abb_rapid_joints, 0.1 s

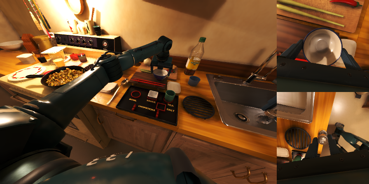R joints 139 60 -125 110 -66 91 108, 404 -300 186, 1 0 -100, -91 -42 -1, 28. L joints 88 4 -77 40 68 -81 35, 688 80 90, 34 0 -94, 1 -100 1, 103. Torso joints 399. Base. Head 20 42. Camera 109 28 418, 70 26 -67, 34 -94 0
T_ROB_R: MoveAbsJ [139.2,60.2,-125.0,109.8,-66.0,90.9,107.8], vmax, fine, tool0;
T_ROB_R: g_MoveTo 27.9;
T_ROB_L: MoveAbsJ [88.4,4.5,-77.2,39.9,68.0,-80.6,35.5], vmax, fine, tool0;
T_ROB_L: g_MoveTo 103.2;
Set_torso [398.7];
Set_base [0.0,0.0,0.0];
Set_head [20.1,42.1];

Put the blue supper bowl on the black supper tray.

T_ROB_R: MoveAbsJ [138.9,60.2,-125.2,110.1,-66.3,90.5,108.0], vmax, fine, tool0;
T_ROB_R: g_MoveTo 18.9;
T_ROB_L: MoveAbsJ [89.2,11.9,-77.5,53.2,69.3,-84.2,40.8], vmax, fine, tool0;
T_ROB_L: g_MoveTo 95.3;
Set_torso [402.5];
